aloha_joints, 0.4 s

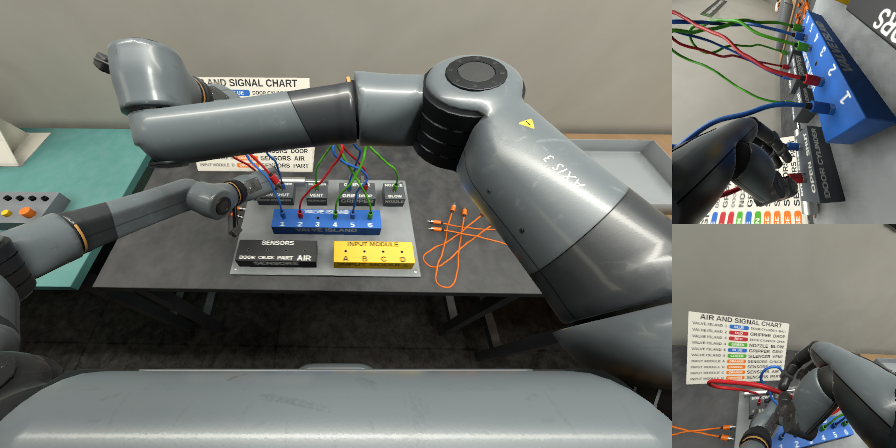R joints 95 7 -79 82 51 -91 132, 560 232 371, 19 30 -94, 86 -51 1, 0, tips 18 35 108, 24 52 109, 6 45 63, -14 43 56. L joints 39 61 -67 79 -103 1 128, 644 215 102, 64 18 -74, -42 89 -15, 23, tips 15 -26 124, 25 -64 124, 6 -67 124, -16 -82 122. Torso joints 773. Base. Head 0 57. Camera 120 0 714, 54 0 -84, 0 -100 0
[0.689, 1.061, -1.176, 1.376, -1.793, 0.014, 2.230, 0.24, 0.015, -0.026, 0.124, 0.025, -0.064, 0.124, 0.006, -0.067, 0.124, -0.016, -0.082, 0.122, 1.652, 0.126, -1.374, 1.438, 0.887, -1.596, 2.311, 0.00, 0.018, 0.035, 0.108, 0.024, 0.052, 0.109, 0.006, 0.045, 0.063, -0.014, 0.043, 0.056, 0.773, 0.000, 0.000, 0.000, -0.001, 0.999]

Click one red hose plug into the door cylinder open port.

[1.044, 1.242, -1.646, 1.509, -1.923, -0.142, 2.568, 0.31, 0.016, -0.024, 0.123, 0.025, -0.069, 0.125, 0.006, -0.070, 0.124, -0.016, -0.078, 0.121, 1.622, 0.163, -1.367, 1.507, 0.876, -1.600, 2.341, 0.00, 0.019, 0.043, 0.104, 0.023, 0.045, 0.106, 0.006, 0.045, 0.063, -0.013, 0.042, 0.057, 0.773, 0.000, 0.000, 0.000, 0.000, 0.999]
